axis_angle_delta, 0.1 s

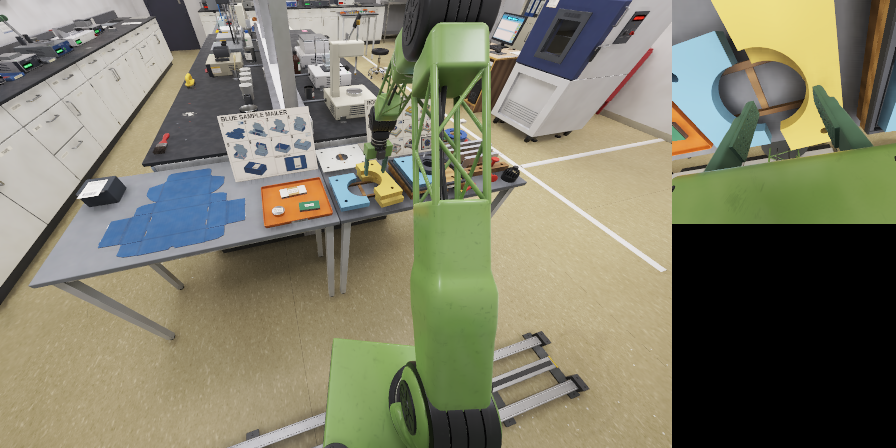R 883 104 93, 0 0 -100, 35 -94 1, 71. Base. Head 5 49. Camera 18 202 704, 66 6 -75, 9 -100 0

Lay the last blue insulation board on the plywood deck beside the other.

position: -2.4 6.4 0.5; rotation: 0.36 0.93 0.04 0.4; gripper: 8.0
base: 0.0 0.0 0.0
